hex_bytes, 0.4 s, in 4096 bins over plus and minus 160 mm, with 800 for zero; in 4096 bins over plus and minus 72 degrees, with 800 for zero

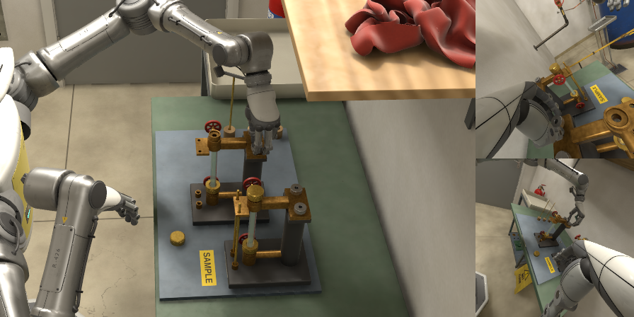R -219 1174 1027, 0 100 0, 70 0 71, 104, tips 9 -10 133, 25 112 135, 7 113 135, -11 113 131. L 109 1216 1350, 1 100 1, -32 -1 95, 19, tips 16 -32 134, 26 -67 135, 6 -67 135, -12 -47 60. Base. Camera 1472, 3 68 73, 100 -5 0

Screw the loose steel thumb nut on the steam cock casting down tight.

7FB8038018008008000008008008008008008008008008008008008007FF7FD7FB804804C29F5E800800800800800800800800800800800800800800800
